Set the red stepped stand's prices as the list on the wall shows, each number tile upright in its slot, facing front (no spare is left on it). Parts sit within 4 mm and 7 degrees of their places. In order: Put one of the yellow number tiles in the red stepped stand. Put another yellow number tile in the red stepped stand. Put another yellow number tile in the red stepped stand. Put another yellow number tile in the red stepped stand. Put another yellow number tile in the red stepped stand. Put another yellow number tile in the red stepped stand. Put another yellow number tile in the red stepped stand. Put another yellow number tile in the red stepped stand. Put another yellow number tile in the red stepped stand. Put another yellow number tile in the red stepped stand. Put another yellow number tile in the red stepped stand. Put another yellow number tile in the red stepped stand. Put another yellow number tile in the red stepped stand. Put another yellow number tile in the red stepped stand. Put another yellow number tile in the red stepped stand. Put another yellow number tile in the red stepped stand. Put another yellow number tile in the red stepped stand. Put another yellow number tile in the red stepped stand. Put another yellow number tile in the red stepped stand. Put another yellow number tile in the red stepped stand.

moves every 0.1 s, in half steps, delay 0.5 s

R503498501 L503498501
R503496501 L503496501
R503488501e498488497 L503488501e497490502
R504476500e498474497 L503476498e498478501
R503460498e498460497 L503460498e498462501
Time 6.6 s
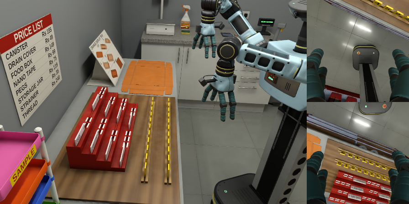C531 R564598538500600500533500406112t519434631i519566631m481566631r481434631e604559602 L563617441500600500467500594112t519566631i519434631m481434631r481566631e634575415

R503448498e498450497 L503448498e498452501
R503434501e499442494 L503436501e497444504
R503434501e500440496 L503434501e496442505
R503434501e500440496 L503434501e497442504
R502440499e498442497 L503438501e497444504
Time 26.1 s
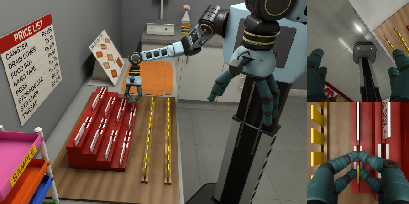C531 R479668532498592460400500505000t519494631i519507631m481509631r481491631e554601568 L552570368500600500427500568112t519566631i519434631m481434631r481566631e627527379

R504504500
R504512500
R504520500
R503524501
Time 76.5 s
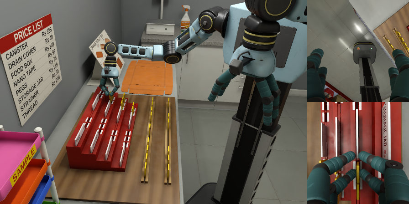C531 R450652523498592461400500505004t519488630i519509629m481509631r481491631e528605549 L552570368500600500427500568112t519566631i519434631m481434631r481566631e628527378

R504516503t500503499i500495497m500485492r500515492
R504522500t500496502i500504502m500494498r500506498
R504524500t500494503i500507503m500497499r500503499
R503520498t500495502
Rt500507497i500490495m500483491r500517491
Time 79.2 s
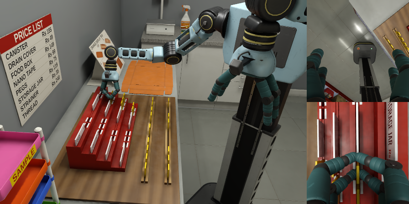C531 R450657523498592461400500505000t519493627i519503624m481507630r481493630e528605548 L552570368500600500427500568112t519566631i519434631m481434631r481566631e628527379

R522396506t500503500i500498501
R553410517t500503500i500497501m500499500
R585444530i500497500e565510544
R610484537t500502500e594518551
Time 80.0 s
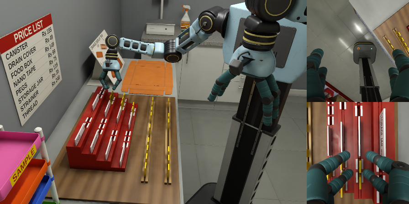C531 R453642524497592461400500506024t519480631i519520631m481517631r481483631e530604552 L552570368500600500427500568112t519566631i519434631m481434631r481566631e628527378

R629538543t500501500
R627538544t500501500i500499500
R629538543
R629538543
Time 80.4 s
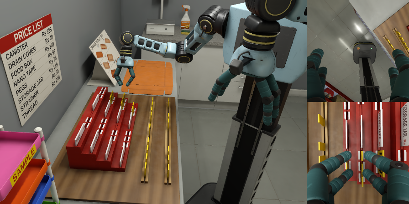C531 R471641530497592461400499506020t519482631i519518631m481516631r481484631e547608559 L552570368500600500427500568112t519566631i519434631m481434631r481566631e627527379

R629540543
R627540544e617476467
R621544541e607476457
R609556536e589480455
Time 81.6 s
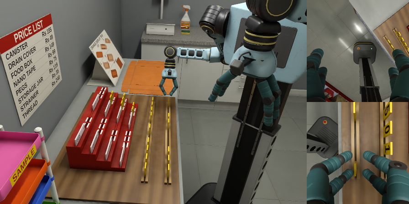C531 R527664548497592461400500506017t519483631i519517631m481516631r481484631e601605550 L553570368500600500427500568112t519566631i519434631m481434631r481566631e627527379

R501516502t500506500i500495500m500495500r500505500
R500532500
R500534500t500506500i500495500m500495500r500505500
R500522500t500506500i500495500m500495500r500505500
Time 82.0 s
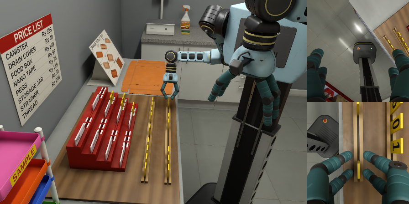C531 R528669549498592461400500505017t519483631i519517631m481516631r481484631e601605549 L552570368500600500427500568112t519566631i519434631m481434631r481566631e627527379

R501510502t500506500i500495500m500495500r500505500
Rt500506500i500495500m500495500r500505500
Ri500495500m500499500r500501500
Rt500504498i500496498m500495498r500505498
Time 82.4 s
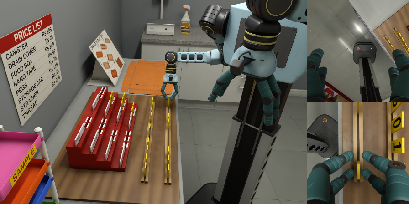C531 R528672549498592461400500505008t519488631i519513631m481513631r481487631e600606549 L553570368500600500427500568112t519566631i519434631m481434631r481566631e627527379

Rt500506497i500491496m500490496r500510496
Rt500503498i500496498m500494498r500506498
Ri500496498m500495498r500505498
R503494501
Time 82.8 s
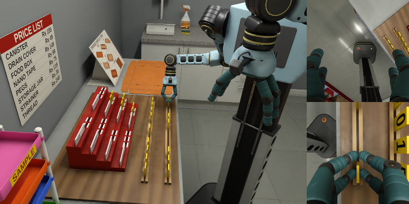C531 R528674549498592461400500505000t519494632i519509631m481509631r481491631e600606548 L552570368500600500427500568112t519566631i519434631m481434631r481566631e627527379

R503474501
R496452500
R466434501
R432428497
R397434495
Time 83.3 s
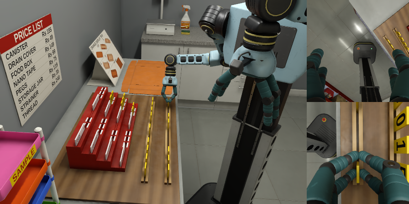C531 R528674549498592461400500505000t519495631i519508631m481509631r481491631e600606548 L552570368500600500427500568112t519566631i519434631m481434631r481566631e627527379

R378448494
R369458495t500502499
R365460495i500497498
R364460493
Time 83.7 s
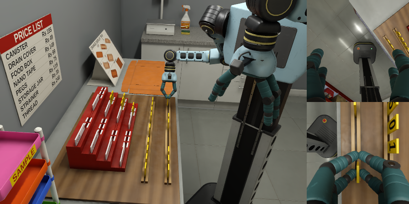C531 R525667549498592461400500505000t519495631i519508631m481509631r481491631e600605550 L553570368500600500427500568112t519566631i519434631m481434631r481566631e627527379

R365460492
R365462492
R365462492
R365462492
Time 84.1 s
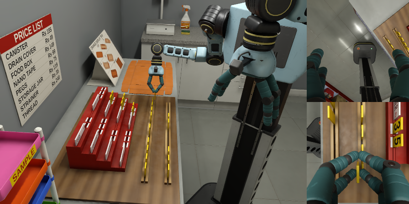C531 R505659548499592461400501505000t519495631i519508631m481509631r481491631e585609557 L552570368500600500427500568112t519566631i519434631m481434631r481566631e627527379

R364462493
R365462492
R365462492
R368464493
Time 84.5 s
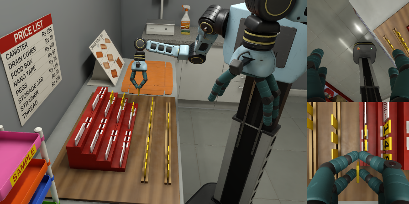C531 R483652547499592460400501505000t519495631i519508630m481509631r481491631e562609561 L552570368500600500427500568112t519566631i519434631m481434631r481566631e627527379

R375468494
R402486497
R435504502
R468510504
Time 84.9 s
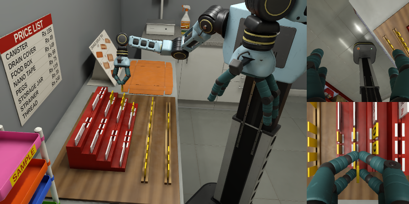C531 R460647545499592460400501505000t519495631i519508630m481509631r481491631e540603560 L552570368500600500427500568112t519566631i519434631m481434631r481566631e627527379

R488508502
hold
hold
hold
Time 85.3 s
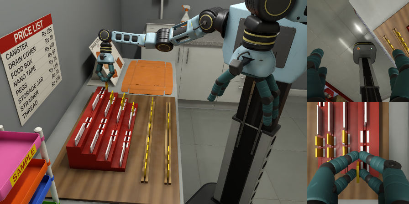C531 R440643544499592460400501505000t519495631i519508630m481509631r481491631e519591554 L552570368500600500427500568112t519566631i519434631m481434631r481566631e628527378

hold
hold
hold
R506498499
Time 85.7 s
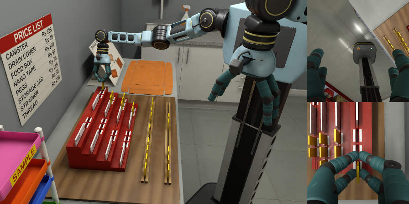C531 R437644545498592461400500506000t519495631i519508630m481509631r481491631e514587551 L552570368500600500427500568112t519566631i519434631m481434631r481566631e628527378

hold
hold
R506496499
hold
hold
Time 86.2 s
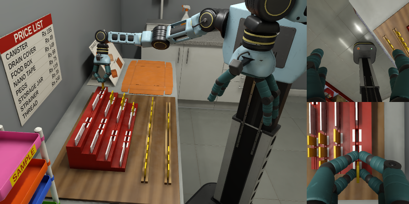C531 R437645545498592461400500506000t519495631i519508630m481509631r481491631e514587551 L552570368500600500427500568112t519566631i519434631m481434631r481566631e628527378

hold
R505500502
R505502502
R505512502
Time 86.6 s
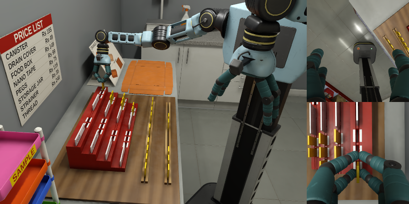C531 R437645545498592461400500506000t519495631i519508630m481509631r481491631e514588551 L552570368500600500427500568112t519566631i519434631m481434631r481566631e628527378

R504520500
R504524500
R504520500
R504512500
hold
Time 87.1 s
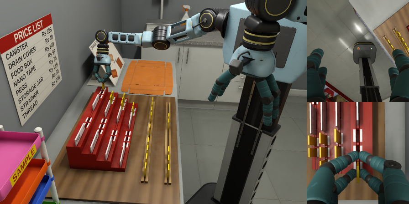C531 R438645545498592461400500506000t519495631i519508630m481509631r481491631e514588551 L552570368500600500427500568112t519566631i519434631m481434631r481566631e628527378

R504502500
hold
hold
hold
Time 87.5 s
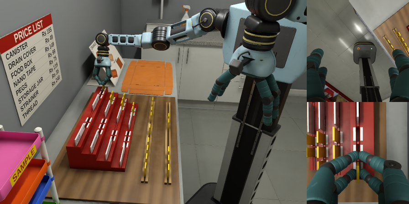C531 R438648545498592461400500506000t519495631i519508630m481509631r481491631e513588550 L552570368500600500427500568112t519566631i519434631m481434631r481566631e628527378

R504502500t500501499i500498499m500496498r500504498
Rt500495500i500502500m500501499r500499499
Rt500490501i500507501m500506500r500494500
R504496500t500489500i500508500m500507500r500493500
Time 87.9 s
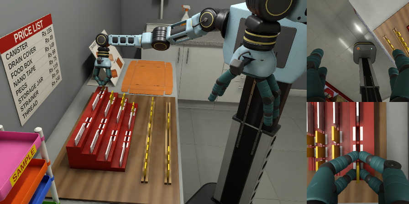C531 R438649545498592461400500506000t519495631i519508630m481509631r481491631e513588549 L553570368500600500427500568112t519566631i519434631m481434631r481566631e628527378

R504474500t500492500m500507500r500493500
R504448500t500497500i500503500m500504500r500496500
R509414500
R518396499
R549416493
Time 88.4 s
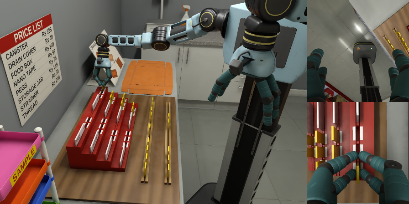C531 R438649545498592461400500506003t519491631i519510630m481510631r481490631e513588549 L552570368500600500427500568112t519566631i519434631m481434631r481566631e627527379

R584454490
R611498489
R623528491
R626548492e617564526
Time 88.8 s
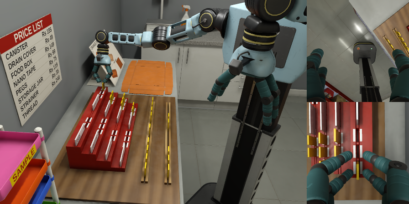C531 R438643545498592461400500506016t519484631i519516631m481516631r481484631e515588552 L552570368500600500427500568112t519566631i519434631m481434631r481566631e628527378

R628558491e621552524
R627560489
R626562488
R626562488
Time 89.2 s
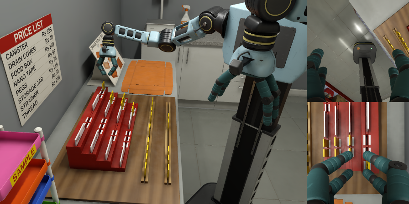C531 R447634543497592461400499505016t519484631i519516631m481516631r481484631e525594558 L552570368500600500427500568112t519566631i519434631m481434631r481566631e628527378

R626562488
R624562489
R621562488
R614568487
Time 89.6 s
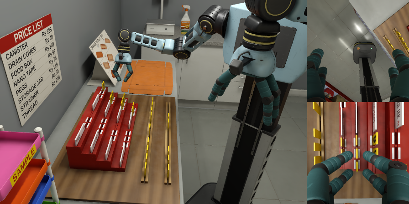C531 R467642541497592462400499506016t519484631i519516631m481516631r481484631e545604562 L552570368500600500427500568112t519566631i519434631m481434631r481566631e627527379

R601574488
R571572493
R539564497
R517544497
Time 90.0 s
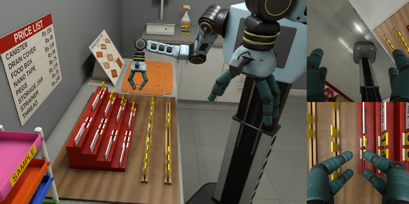C531 R487652539497592461400499506016t519484631i519516631m481516631r481484631e565610561 L552570368500600500427500568112t519566631i519434631m481434631r481566631e627527379

hold
R503508501
hold
hold
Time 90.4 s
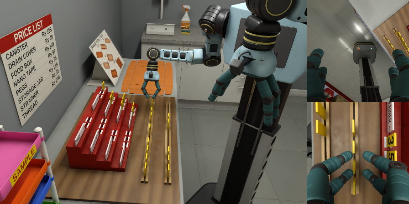C531 R504665537498592461400500505016t519484631i519516631m481516631r481484631e582610556 L553570368500600500427500568112t519566631i519434631m481434631r481566631e627527379

hold
hold
hold
R499500503
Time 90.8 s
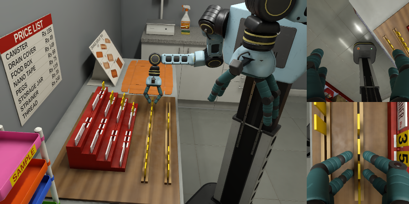C531 R505670537498592461400500505016t519484631i519516631m481516631r481484631e583611555 L552570368500600500427500568112t519566631i519434631m481434631r481566631e627527379

hold
hold
hold
hold
R502516499t500505500i500496500m500496500r500504500
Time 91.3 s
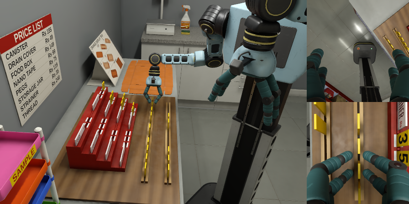C531 R505670537498592461400500505016t519484631i519516631m481516631r481484631e582611555 L552570368500600500427500568112t519566631i519434631m481434631r481566631e627527379

R500532500
R500532500t500506500i500496500m500496500r500504500
R500520500t500506500i500496500m500496500r500504500
Rt500505500i500496500m500496500r500504500
Rt500506500i500496500m500496500r500504500
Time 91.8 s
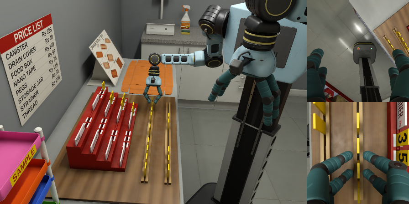C531 R505670537498592461400500505016t519484631i519516631m481516631r481484631e582611555 L552570368500600500427500568112t519566631i519434631m481434631r481566631e627527379

R503500501i500496500m500496500r500504500
Ri500496500m500495500r500505500
Ri500495500m500501500r500499500
Rt500504498i500495498m500495498r500505498
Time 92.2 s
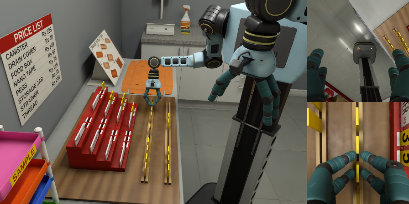C531 R504674537498592461400500505004t519491631i519511631m481512631r481488631e581612555 L552570368500600500427500568112t519566631i519434631m481434631r481566631e627527379

hold
R502494499t500506498i500495497m500494498r500506498
R502476499t500505498m500494498r500506498
R497454499
R472430499
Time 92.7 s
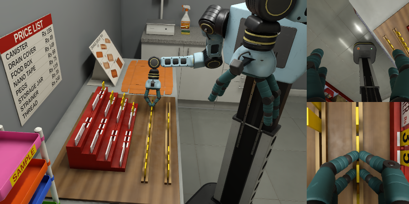C531 R504674537498592461400500505000t519495632i519508632m481509632r481491632e581612554 L552570368500600500427500568112t519566631i519434631m481434631r481566631e627527379

R444418499
R414420497
R392430496t500503498i500495498
R381438495
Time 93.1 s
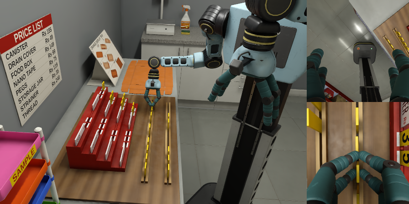C531 R504674537498592461400500505000t519496631i519509631m481509631r481491631e581612555 L552570368500600500427500568112t519566631i519434631m481434631r481566631e627527379

R378440494
R378442494
R378442494
R378442494
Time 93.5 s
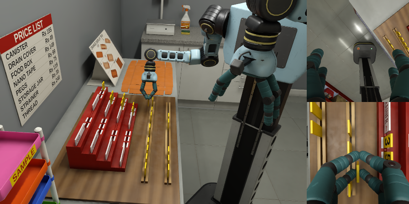C531 R497662537498592461400500505000t519496631i519509631m481509631r481491631e575611558 L553570368500600500427500568112t519566631i519434631m481434631r481566631e627527379

R377442493t500503499i500496498
R377442493
R377446493
R384464493
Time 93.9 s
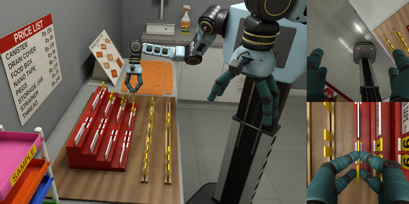C531 R477652536499592461400501505000t519496631i519509631m481509631r481491631e554609559 L552570368500600500427500568112t519566631i519434631m481434631r481566631e627527379

R395486496
R429514500
R463532502t500502499
R489532501i500496498
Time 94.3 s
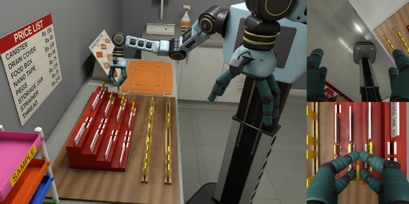C531 R456643535499592460400501505000t519496631i519509631m481509631r481491631e533602558 L552570368500600500427500568112t519566631i519434631m481434631r481566631e627527379

hold
R504508500
hold
hold
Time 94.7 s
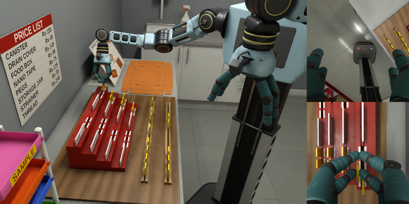C531 R438640534499592460400501505000t519496631i519509631m481509631r481491631e516591551 L552570368500600500427500568112t519566631i519434631m481434631r481566631e628527378

hold
hold
hold
R507496501
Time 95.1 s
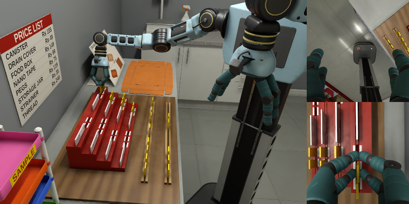C531 R437644534498592461400500506000t519496631i519509631m481509631r481491631e514590549 L552570368500600500427500568112t519566631i519434631m481434631r481566631e628527378

hold
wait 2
Ri500497499
hold
R504498500
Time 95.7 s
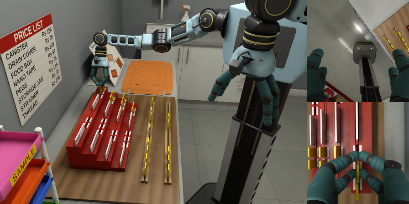C531 R437644534498592461400500506000t519496631i519509631m481509631r481491631e515591549 L552570368500600500427500568112t519566631i519434631m481434631r481566631e628527379

hold
R505500502
hold
R505502502
R504506500t500502499
R504516500
R504522500
R503524501
R503518501
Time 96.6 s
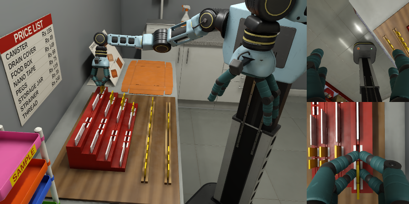C531 R437645534498592461400500506000t519496631i519509631m481509631r481491631e515591549 L552570368500600500427500568112t519566631i519434631m481434631r481566631e628527378

hold
hold
Ri500497498
hold
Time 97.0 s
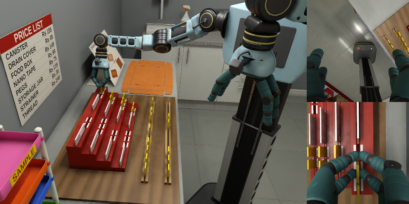C531 R437647534498592461400500505000t519496631i519509631m481509631r481491631e515591549 L552570368500600500427500568112t519566631i519434631m481434631r481566631e628527378

hold
Rt500500499i500498499m500496498r500504498
R504502500t500494500i500503500m500500499r500500499
Rt500487501i500508501m500506500r500494500
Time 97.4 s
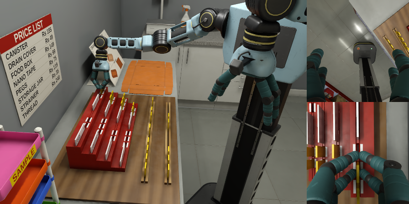C531 R437649535498592461400500506000t519496631i519509631m481509631r481491631e515592548 L552570368500600500427500568112t519566631i519434631m481434631r481566631e628527378

R504496500t500486501i500510501m500507500r500493500
R503474501t500491500i500507501m500507500r500493500
R504446500m500504500r500496500
R509412500
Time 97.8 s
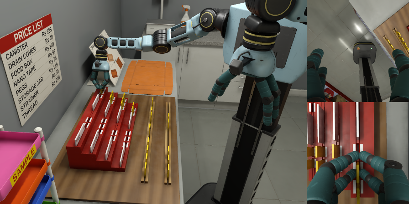C531 R437649535498592461400500506000t519495631i519509630m481509631r481491631e514591548 L552570368500600500427500568112t519566631i519434631m481434631r481566631e627527379

R519394497t500501500i500499500
R550408486
R583442477
R613484472
